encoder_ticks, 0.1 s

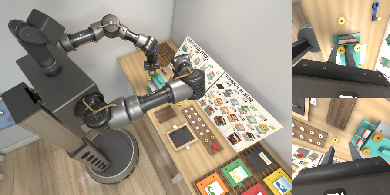R joints 97 28 -118 87 -66 7 132, 569 -259 152, 0 0 -100, -30 95 0, 46. L joints 97 -13 -124 61 -61 23 39, 575 -28 153, 0 0 -100, 78 -63 0, 24. Torso joints 815. Base. Camera 30 -571 1027, 36 41 -84, 72 -70 -4
3152,2366,709,3042,1296,2130,3547,46,3149,1899,636,2738,1355,2307,2487,24,815,0,0,2048

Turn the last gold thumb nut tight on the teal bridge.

3151,2366,708,3042,1297,2130,3547,46,3155,1897,623,2745,1368,2315,2145,14,814,0,0,2048
